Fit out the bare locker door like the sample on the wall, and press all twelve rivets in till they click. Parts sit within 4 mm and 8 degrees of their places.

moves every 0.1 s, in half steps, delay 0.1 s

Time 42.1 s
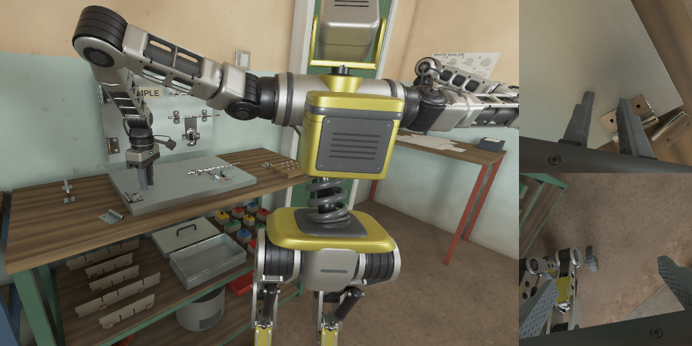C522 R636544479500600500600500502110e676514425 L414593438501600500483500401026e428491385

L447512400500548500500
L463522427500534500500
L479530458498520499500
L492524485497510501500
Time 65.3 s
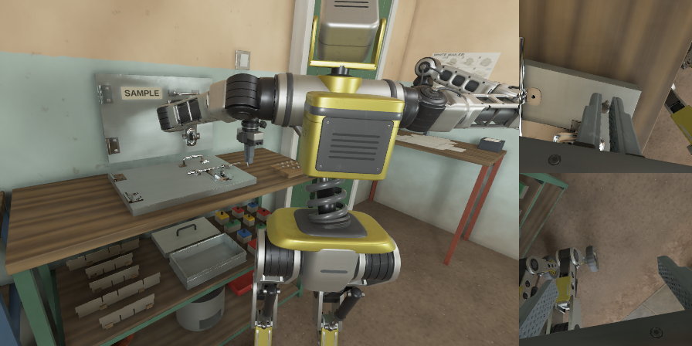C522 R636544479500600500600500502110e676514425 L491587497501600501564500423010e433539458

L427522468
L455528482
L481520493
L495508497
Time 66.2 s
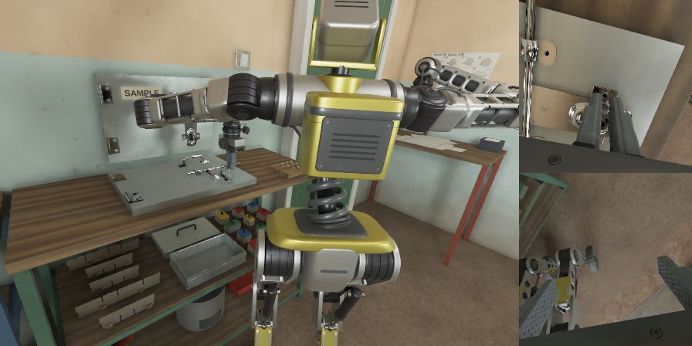C522 R636544479500600500600500502110e676514425 L477592491499600502564503423010e423534442

L499508502519500516500
L499506502513500509500
L502504501
L500508500
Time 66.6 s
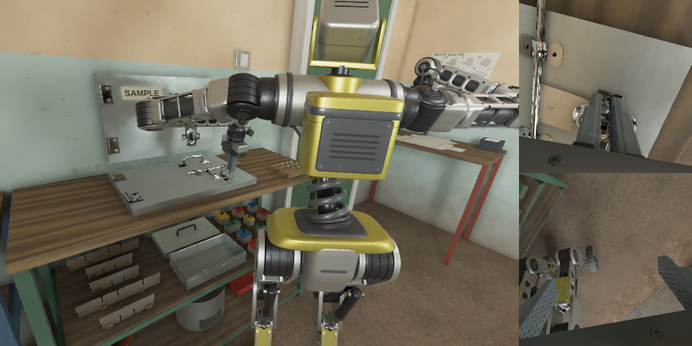C522 R636544479500600500600500502110e676514425 L477593491488598515563520425010e424535443

L500512500
hold
hold
hold
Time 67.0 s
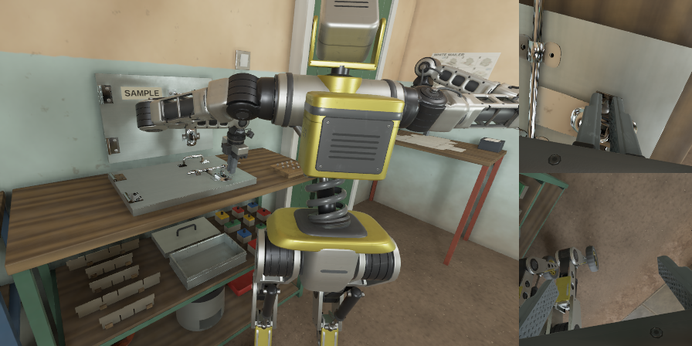C522 R636544479500600500600500502110e676514425 L477595491488598516563520425010e424536443

L500508500
L500516500
L500514500
L500504500500500500510
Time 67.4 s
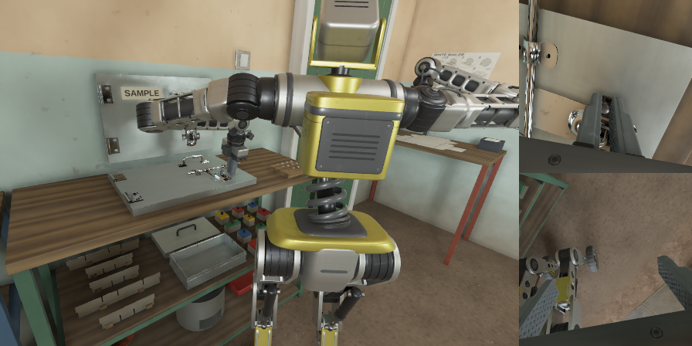C522 R636544479500600500600500502110e676514425 L477597491488598516563520425010e424537442

L500500500500500500508
hold
hold
L500500500498500499500
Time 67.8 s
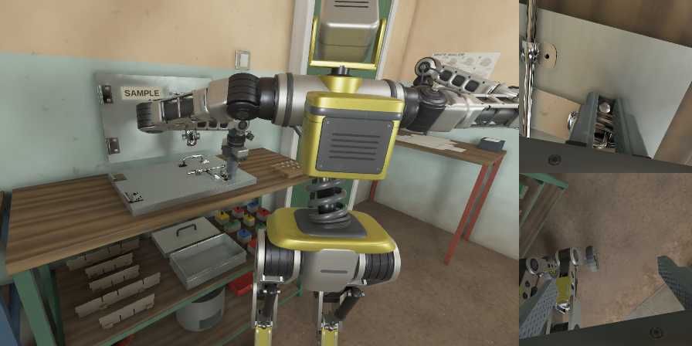C522 R636544479500600500600500502110e676514425 L477597491488598516563520425018e424537442

L500496500492500494500
L500490500484500487500
L500490500479500483500
L502494501479500483500
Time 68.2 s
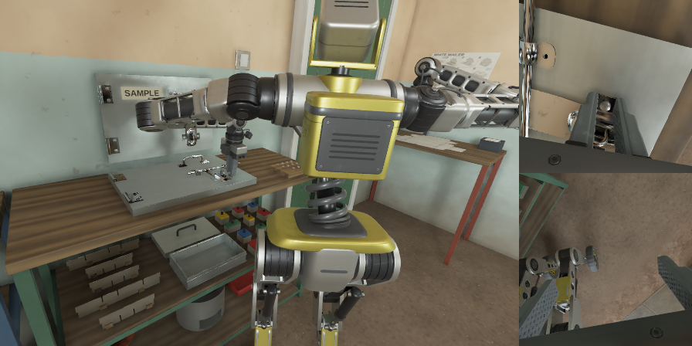C522 R636544479500600500600500502110e676514425 L477596491494600508564510424018e424536442

L502498501488500489500
hold
L500500500
L500500500500500500482
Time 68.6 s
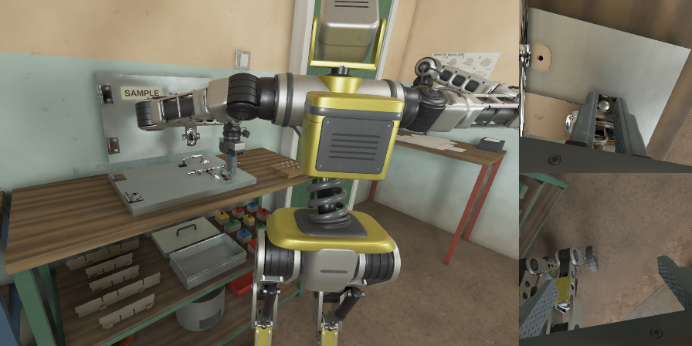C522 R636544479500600500600500502110e676514425 L477595491500600500564500423018e424535443

hold
hold
hold
hold
L498510499
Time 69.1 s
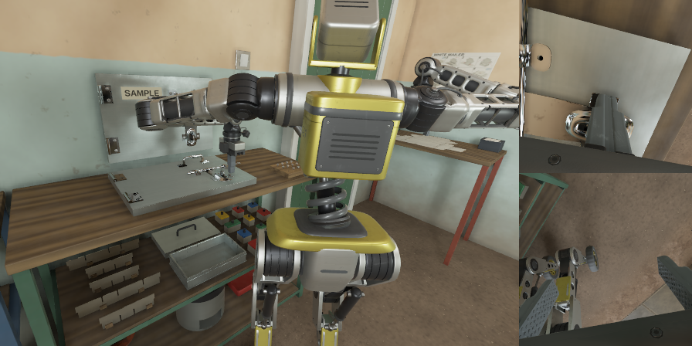C522 R636544479500600500600500502110e676514425 L477595491500600500564500423000e424535443

L498520499
L500526500
L500528500
L500530500
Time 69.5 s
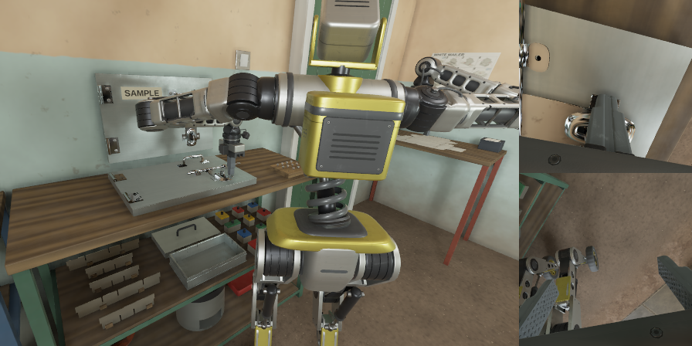C522 R636544479500600500600500502110e676514425 L477597491500600501564500423000e424536443

hold
hold
hold
L500514500
L502498501
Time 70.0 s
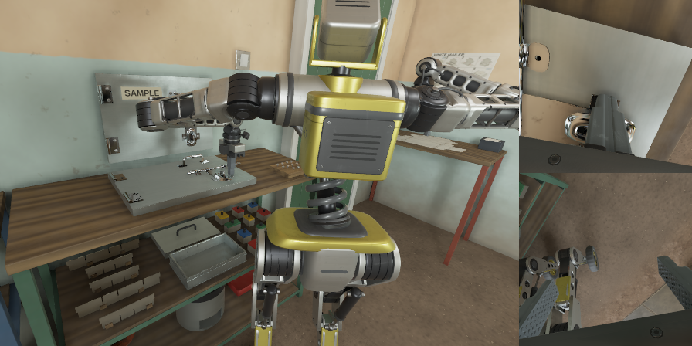C522 R636544479500600500600500502110e676514425 L477597491500600500564500423000e424536443

L513480506
L529464517
L563468536
L591482555500500500518
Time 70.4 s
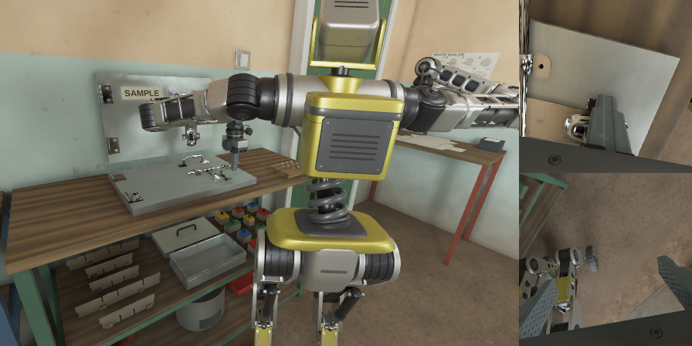C522 R636544479500600500600500502110e676514425 L481592493500600500564500423000e425536446

L609492564
L613496566
L615496565
L615498565
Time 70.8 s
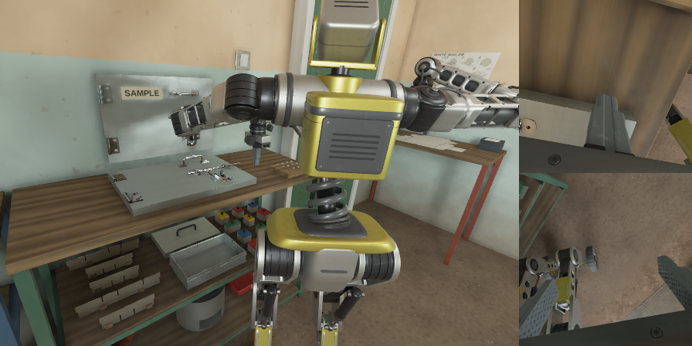C522 R636544479500600500600500502110e676514425 L504591507500600500564499423000e442544465

L611500565
L603504558
L575516542
L546526525503502499500
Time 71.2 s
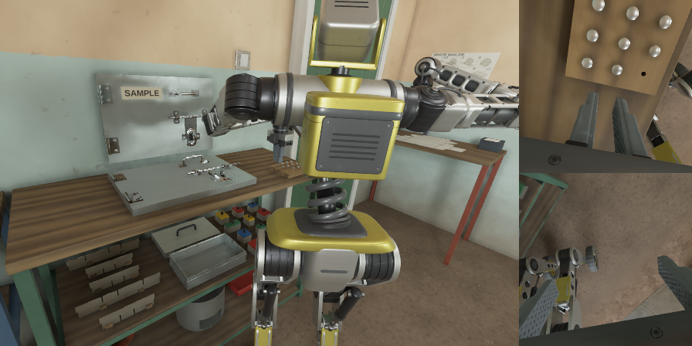C522 R636544479500600500600500502110e676514425 L527591519500600499564500423018e465545480

L518520513
L504508504
hold
hold
L499512497
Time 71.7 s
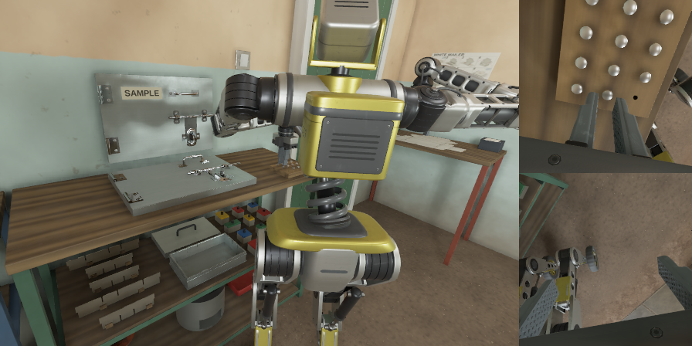C522 R636544479500600500600500502110e676514425 L531594522500600500563500423018e471546482

L499520497
L501518498e500500500
L500508500
L500502500
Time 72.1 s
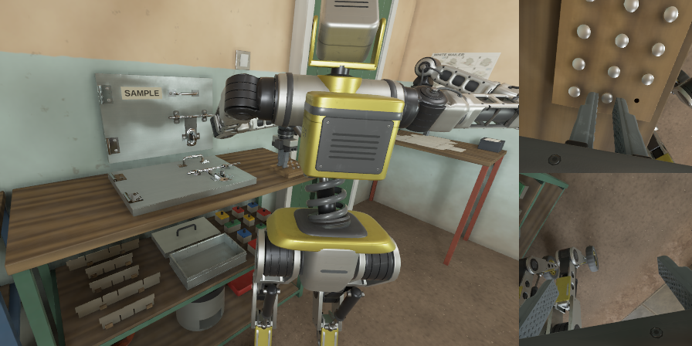C522 R636544479500600500600500502110e676514425 L531597521500600500563500423018e471547481

L500502500498500499482
hold
L500500500500500500500
hold
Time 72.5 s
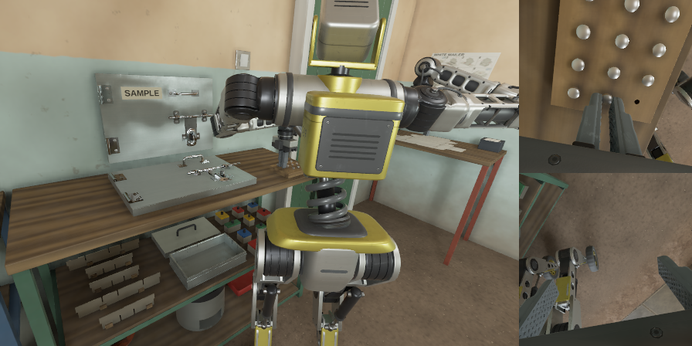C522 R636544479500600500600500502110e676514425 L531598522501600500563499423010e471547481

L498496499
L496474498
L491448496
L462434477
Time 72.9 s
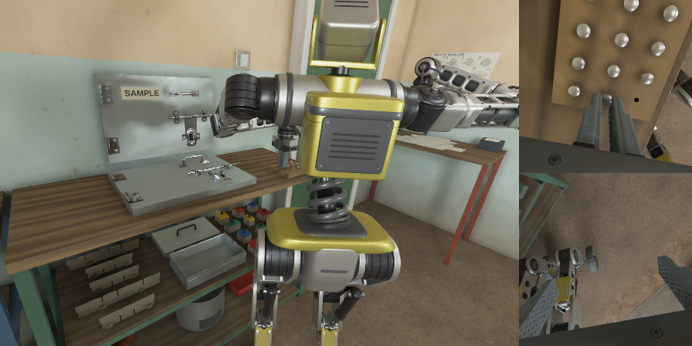C522 R636544479500600500600500502110e676514425 L530596521500600500563500423010e470546482

L430436456
L406452442e403476462
L395472434e390468447
L390490429e388474428
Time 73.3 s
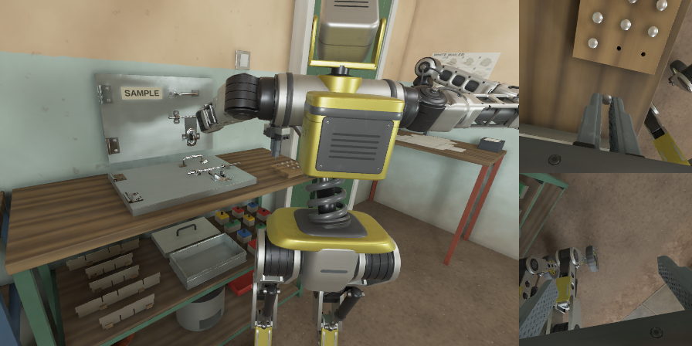C522 R636544479500600500600500502110e676514425 L518583514501600501563500423010e456541478

L389498426e396478414
L389502426
L388504428
L387506430
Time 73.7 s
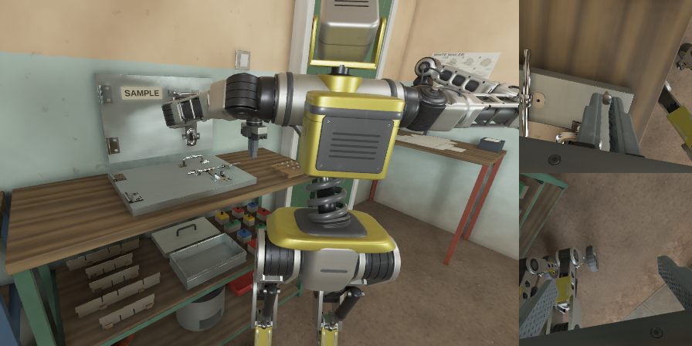C522 R636544479500600500600500502110e676514425 L494581498501600501563500423010e434536460

L390510429
L396520432
L405530439
L434542458
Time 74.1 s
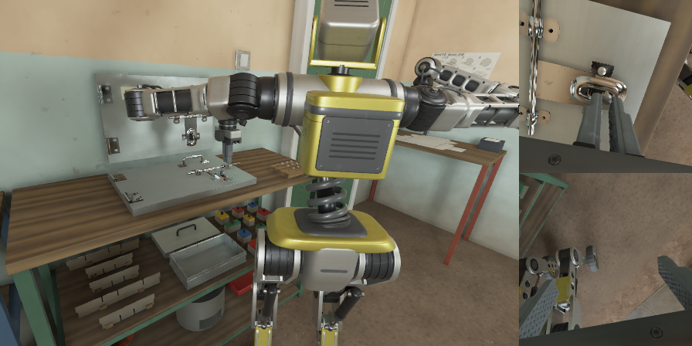C522 R636544479500600500600500502110e676514425 L471584484501600500563500423010e419526434

L466544478
L487530494
hold
hold
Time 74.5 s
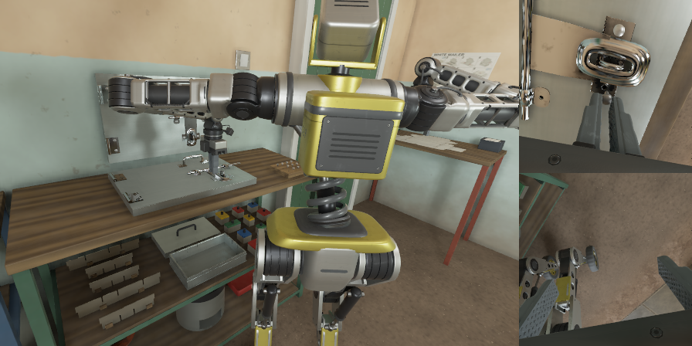C522 R636544479500600500600500502110e676514425 L462592478501600500563500423010e417521424

hold
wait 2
L501500503
hold
hold
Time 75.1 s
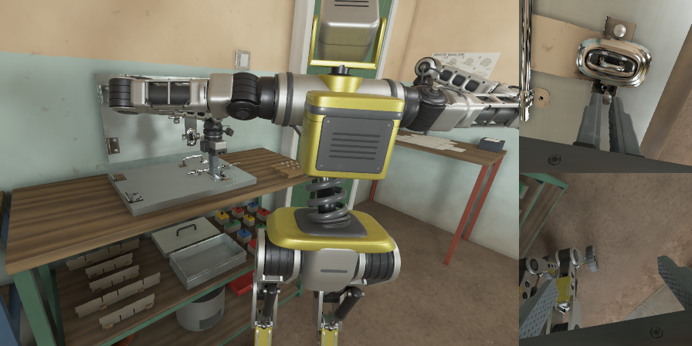C522 R636544479500600500600500502110e676514425 L462592478501600500563500423010e417521424

hold
L499506502
L498514504
L499526502
L500534500
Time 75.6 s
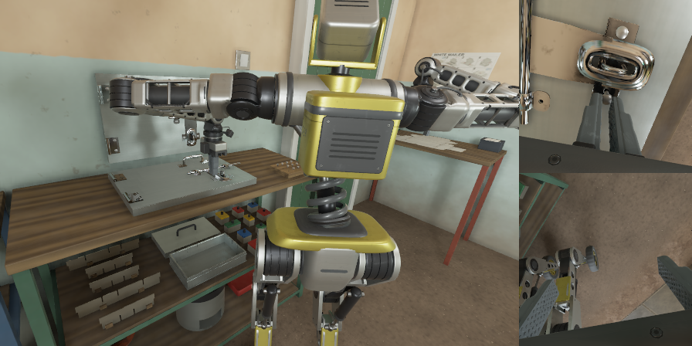C522 R636544479500600500600500502110e676514425 L462594479500600500563500423010e417521424

L500534500
L500530500
L499524502
L500520500
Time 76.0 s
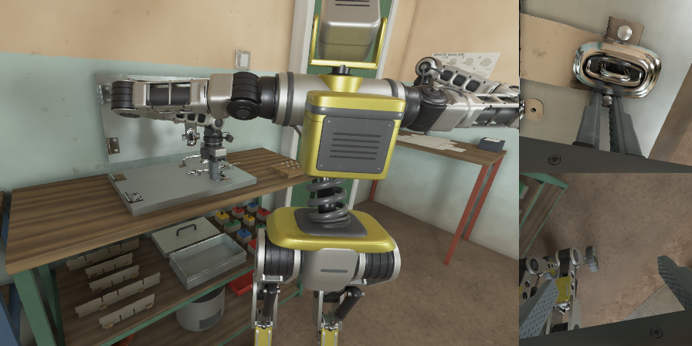C522 R636544479500600500600500502110e676513425 L462598478500600501563500423010e417523425

L500508500
L500496500
L500492500
hold
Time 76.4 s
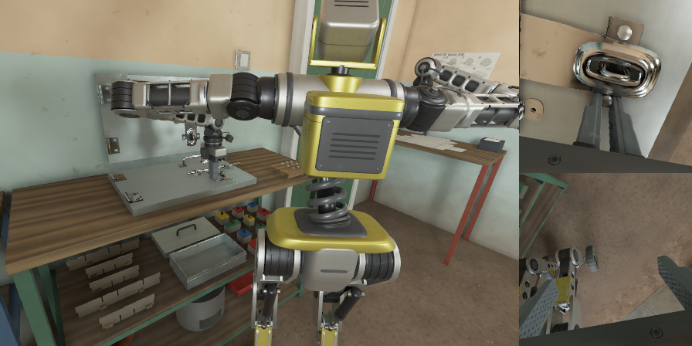C522 R636544479500600500600500502110e676514425 L462598478501600500563500423010e417523425

hold
hold
L500500500500500500510
L500500500500500500508
hold
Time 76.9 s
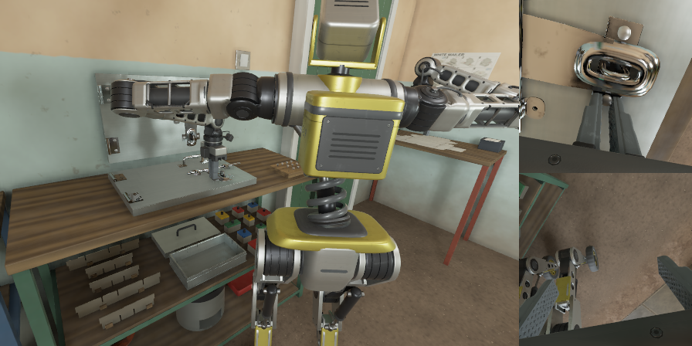C522 R636544479500600500600500502110e676514425 L462597478500600500563500423012e417523425

hold
L500498500
L500494500
L500488500
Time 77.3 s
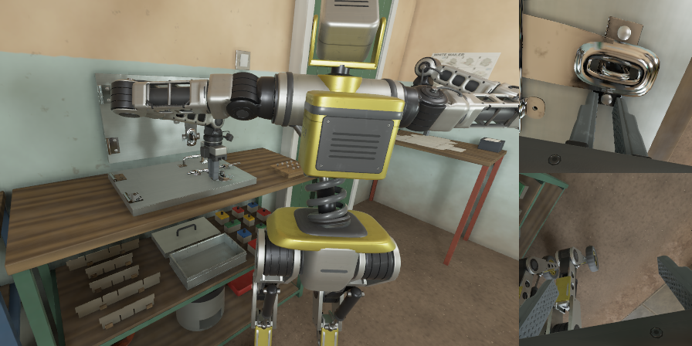C522 R636544479500600500600500502110e676514425 L462597478500600500563500423018e417523425

hold
L500496500
hold
L499500502500500500482
hold
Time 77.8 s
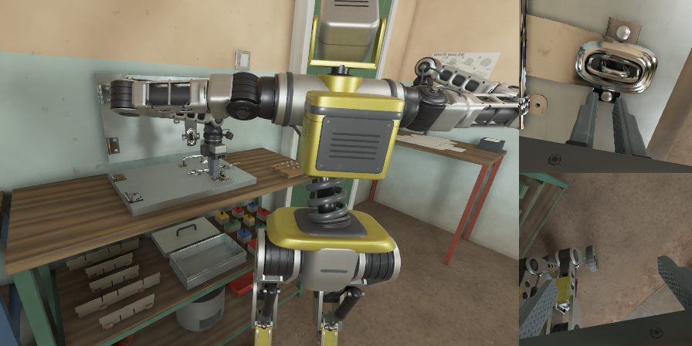C522 R636544479500600500600500502110e676514425 L462595478500600500563500423018e417522425

hold
hold
L501506498
L501514498
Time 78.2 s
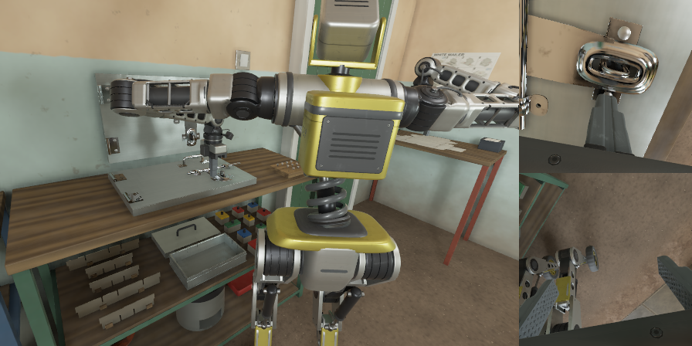C522 R636544479500600500600500502110e676514425 L462596479500600500563500423000e417522425

L500522500
L500526500
L500532500
hold
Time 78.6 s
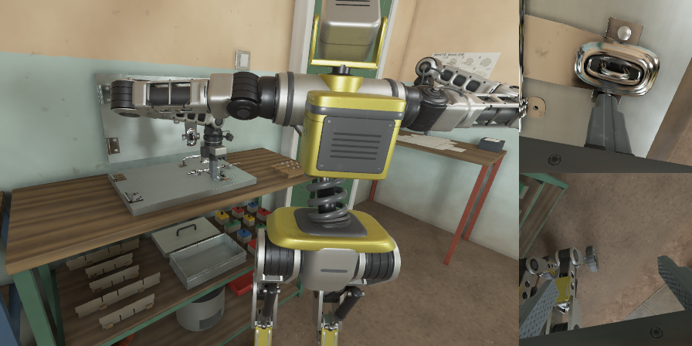C522 R636544479500600500600500502110e676513425 L462597478500600501563500423000e417523425

hold
L500514500
L500498500
L505476503
L513456509
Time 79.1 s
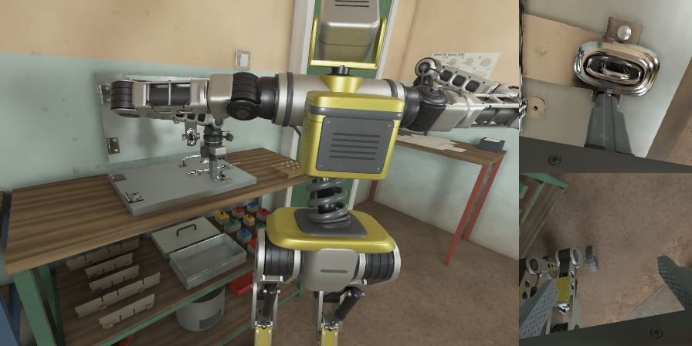C522 R636545479500600500600500502110e676514425 L462597478501600500563500423000e417523425

L544450524500496500500
L576458540500492500518
L597476551500490500500
L605490555500490500500
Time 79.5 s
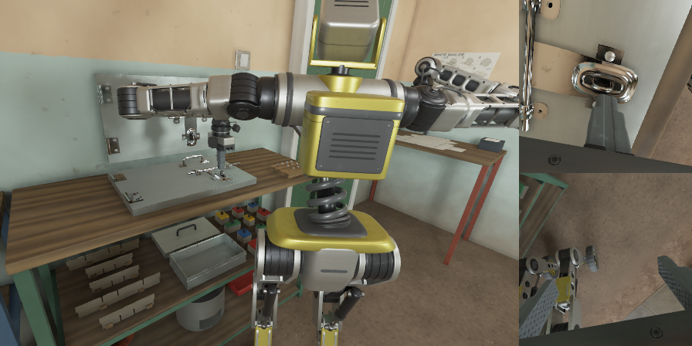C522 R636544479500600500600500502110e676514425 L471588483501600500566500424000e419527433

L608500557500490500500e568556615
L608506557500490500500e578544608
L610508557500490500500e587538599
L610506557500490500500e594530590
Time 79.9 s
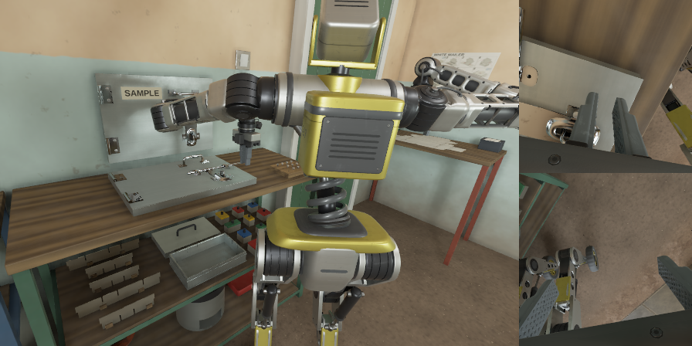C522 R636544479500600500600500502110e676514425 L493587495500600500571500430018e433539457

L608506557500490500500e596520580
L608506557503492499500
L609506555503492499500
L608506557501490498500
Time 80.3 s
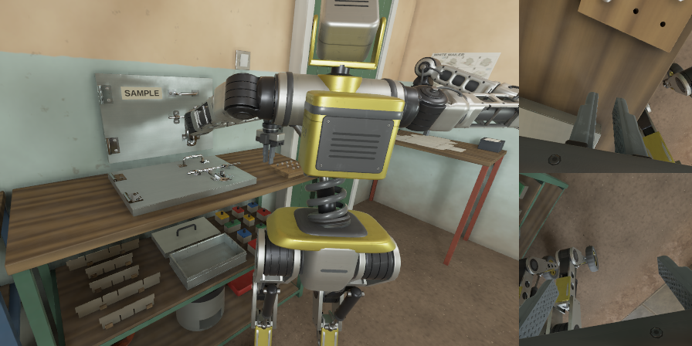C522 R636544479500600500600500502110e676514425 L516588507500600500576500435018e453544474

L605510555500490500500
L596514550500492500500
L568522534501494498500
L538530522
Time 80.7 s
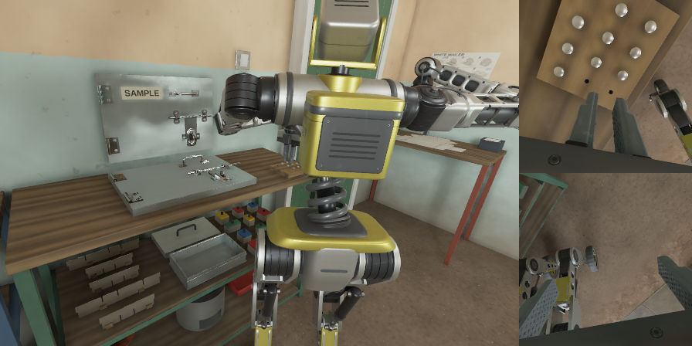C522 R636544479500600500600500502110e676513425 L539590519499600499580500441018e477544484

L515522510
hold
hold
hold
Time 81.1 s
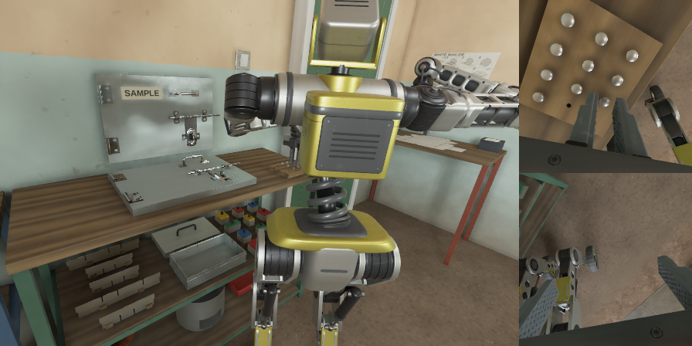C522 R636544479500600500600500502110e676514425 L544594521500600500581500442018e482545484

hold
hold
L498502499
hold
hold
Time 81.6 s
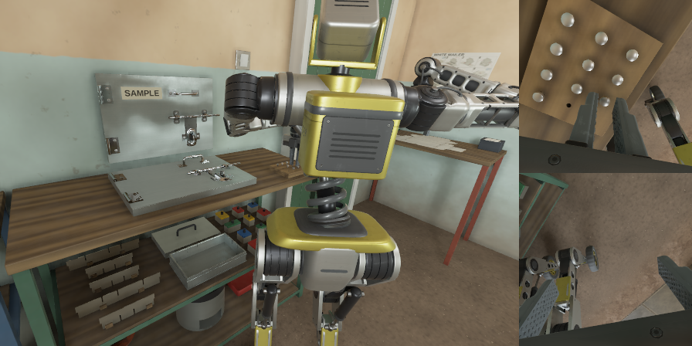C522 R636544479500600500600500502110e676514425 L544594521500600500581500442018e482545484

hold
L500510500
L500520500
L500518500
hold
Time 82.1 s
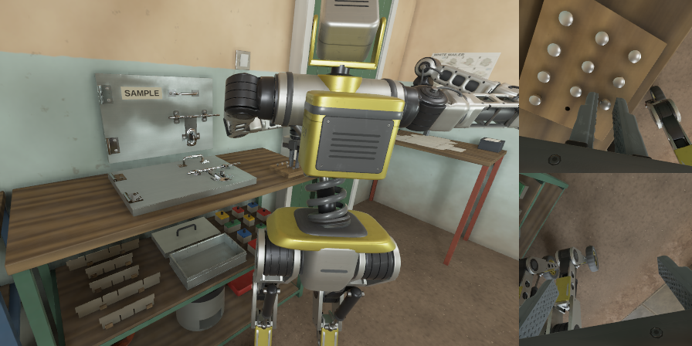C522 R636544479500600500600500502110e676514425 L543597521500600500581500442018e482546484

hold
L500500500500500500482
hold
hold
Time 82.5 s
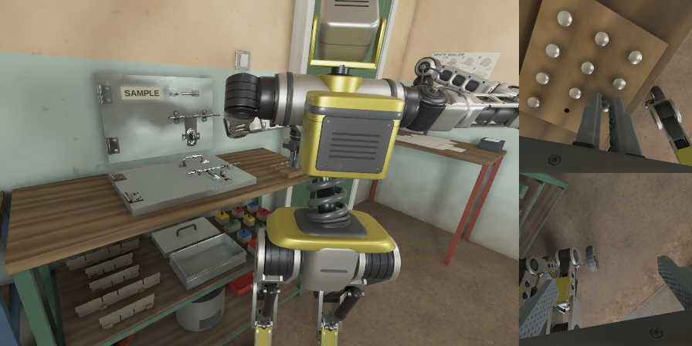C522 R636544479500600500600500502110e676514425 L543597521500600500581500442010e482547484

hold
L500496500
L498474499
L488450501
L455438504
L417440505e428470497
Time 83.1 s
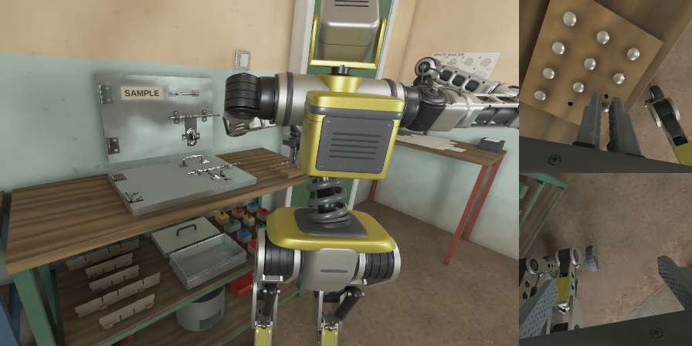C522 R636544479500600500600500502110e676514425 L543592521500600500581500442010e481545485

L389456507
L375478509
L370496509
L370506509
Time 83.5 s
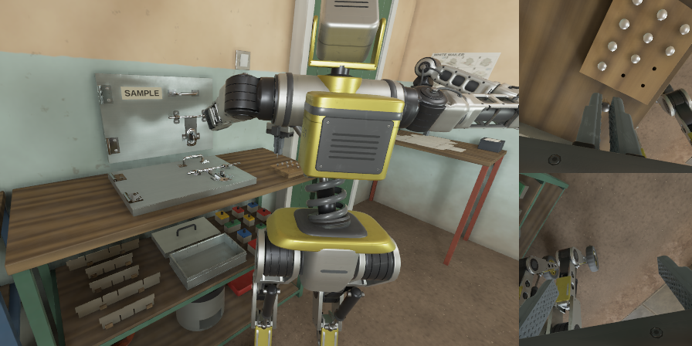C522 R636544479500600500600500502110e676514425 L521583523501600500581500442010e463540481

L370508509
L370510509
L370510509
L370510509
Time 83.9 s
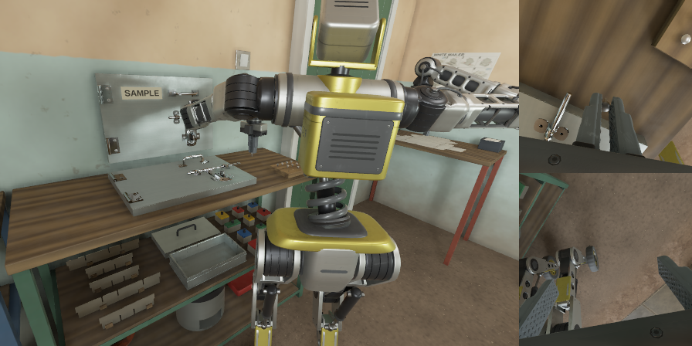C522 R636544479500600500600500502110e676514425 L493584525501600500581499442010e446539471

L370510509e449480454
L370510509
L373510508
L384514509
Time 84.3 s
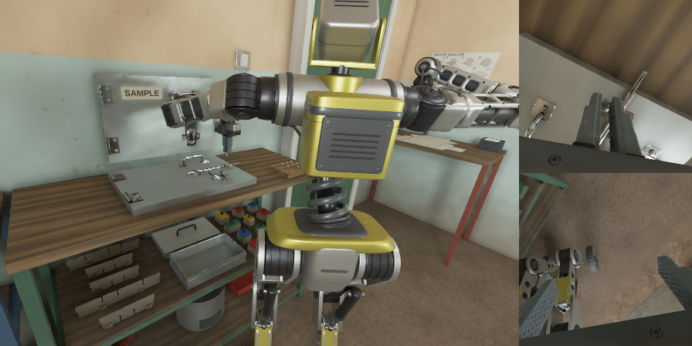C522 R636544479500600500600500502110e676514425 L466586527501600500581499442010e435536462

L414524506
L449530503
L477522502
hold
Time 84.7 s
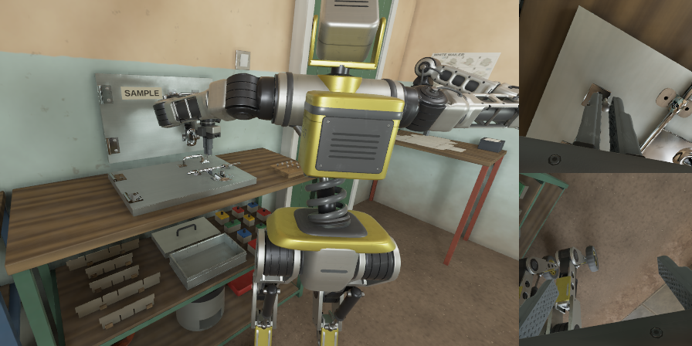C522 R636544479500600500600500502110e676514425 L447591528501600499581499442010e432535458

hold
hold
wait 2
L502498501
hold
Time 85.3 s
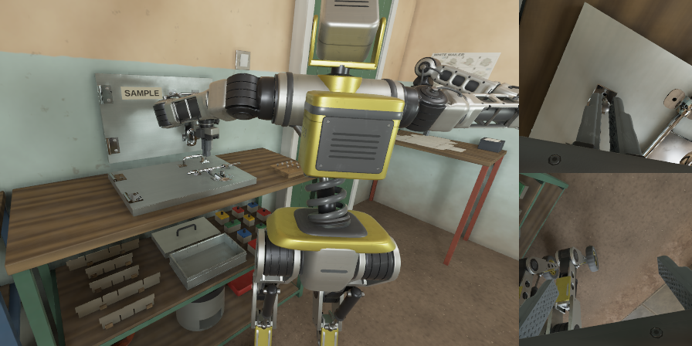C522 R636544479500600500600500502110e676514425 L446592528500600500581500442010e432536457

L502500501
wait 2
L497506501
L497516501
L498526499
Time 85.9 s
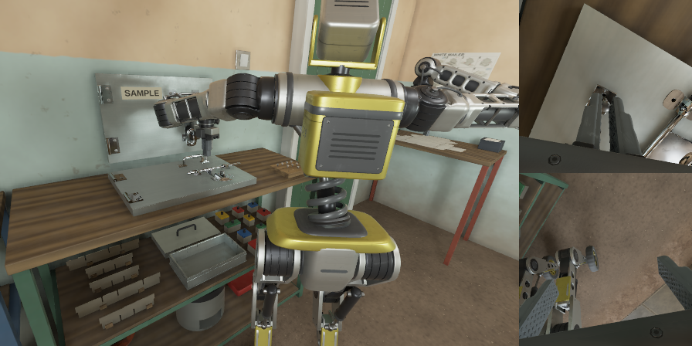C522 R636544479500600500600500502110e676514425 L446592528500600500581500442010e432536458

L501530498
L500522500
L502512501502500501510
L500504500502500501508
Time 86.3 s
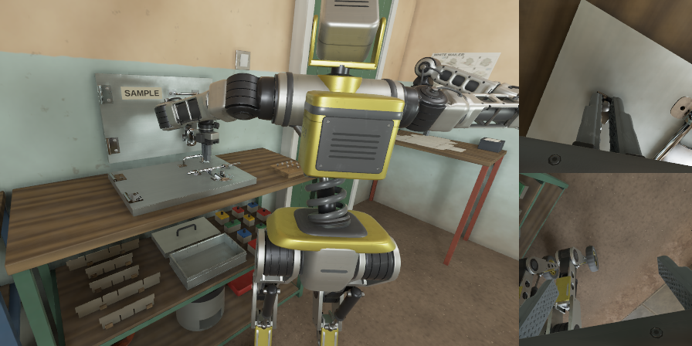C522 R636544479500600500600500502110e676514425 L446597528501600500581499442010e432538458

L498500499500500500500
hold
hold
L502492501
